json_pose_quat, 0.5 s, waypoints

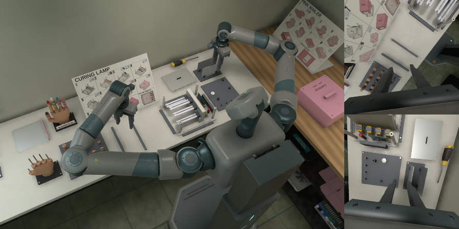R 628 -291 136, 0 0 -100, 100 -1 0, 38. L 454 362 187, 0 0 -100, -74 -67 0, 60. Base. Camera -354 589 1464, 49 -30 -82, -47 -88 4
{"right": {"position": [0.628, -0.291, 0.136], "rotation": [0.000, -0.711, -0.703, 0.001], "gripper": 0.038}, "left": {"position": [0.454, 0.362, 0.187], "rotation": [0.001, 0.914, -0.406, -0.001], "gripper": 0.060}, "base": [0.000, 0.000, 0.000]}

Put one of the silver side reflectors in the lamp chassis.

{"right": {"position": [0.664, -0.292, 0.112], "gripper": 0.024}, "left": {"position": [0.454, 0.362, 0.186]}}
